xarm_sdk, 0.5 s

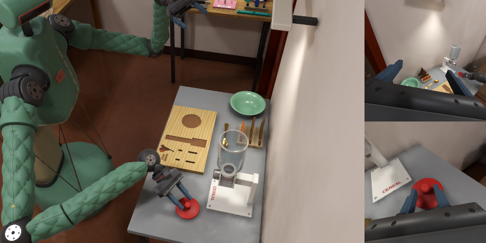R 745 -565 838, 67 -48 -56, -58 -81 0, 42. L 762 73 1246, 71 -68 -17, -71 -68 -20, 110. Base. Camera 759 -1217 1958, -3 69 -72, 100 4 0
right.set_servo_cartesian([745.4, -564.6, 837.9, 179.8, -55.7, -35.5])
right.set_gripper_position(322)
left.set_servo_cartesian([762.1, 73.0, 1246.3, -131.3, -74.9, -93.7])
left.set_gripper_position(850)
base.move(0.0, 0.0, 0.0)

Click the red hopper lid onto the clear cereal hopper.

right.set_servo_cartesian([753.4, -570.7, 829.1, 179.8, -55.8, -35.5])
right.set_gripper_position(13)
left.set_servo_cartesian([761.8, 73.1, 1246.4, -131.2, -74.9, -93.8])
base.move(0.1, 0.0, 0.0)
